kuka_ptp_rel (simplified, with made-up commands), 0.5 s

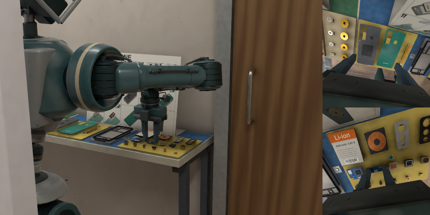R joints 87 40 -101 108 -97 78 -111, 422 -146 25, 0 0 -100, 1 -100 0, 32. L joints 97 59 -97 112 -87 88 -128, 426 261 118, 0 0 -100, 1 -100 0, 110. Torso joints 399. Base. Camera -867 -924 527, 84 48 -25, 49 -87 -1

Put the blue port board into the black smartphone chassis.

R: PTP_REL {A1 2.74, A2 -3.23, A3 0.45, A4 0.87, A5 2.58, A6 1.51, A7 3.57}
R: GRIP(29.7)
L: PTP_REL {A1 0.04, A2 0.01, A3 0.02, A4 -0.03, A5 0.05, A6 0.04, A7 -0.04}
